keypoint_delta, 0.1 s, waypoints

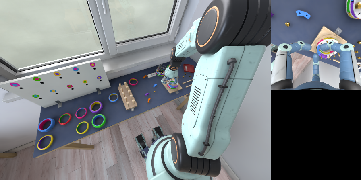R 259 564 455, 5 100 -1, 91 -4 40, 26, tips 0 -21 133, 18 10 132, -18 11 132. Base. Camera 640, 0 83 56, 100 0 0

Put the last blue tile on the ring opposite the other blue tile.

R468500510513498473475502527t500500500i500500500m500500500 B500501500
